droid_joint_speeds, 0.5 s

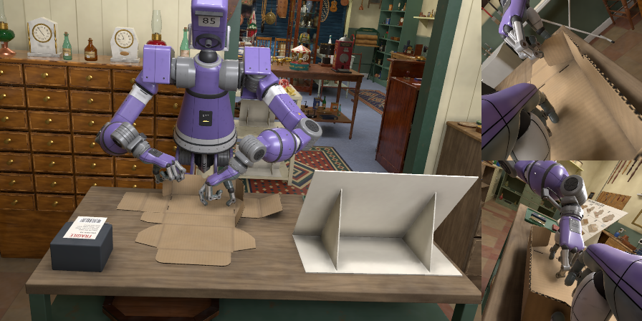R joints 35 34 -14 114 77 -72 -36, 422 -96 56, 2 33 -94, 40 87 31, 25, tips 17 19 107, 16 74 108, 6 43 74, -10 40 66. L joints 71 39 -62 100 76 -60 -42, 469 54 9, 11 1 -99, -6 100 0, 39, tips 15 -9 115, 15 -84 116, 6 -44 75, -10 -40 66. Torso joints 447. Base. Camera 1776 22 630, -94 7 -33, 5 100 7

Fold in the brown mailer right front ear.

[0.24, -0.10, -0.29, -0.04, 0.06, -0.21, -0.20, 0.75, 0.000, 0.000, 0.000, 0.000, 0.000, 0.000, 0.000, 0.000, 0.000, 0.000, 0.000, 0.000, 0.00, 0.00, 0.00, 0.00, 0.00, 0.00, 0.00, 0.58, 0.000, 0.000, 0.000, 0.001, -0.002, 0.000, 0.000, 0.000, 0.000, 0.000, 0.000, 0.000, 0.000, 0.000, 0.000, 0.000]
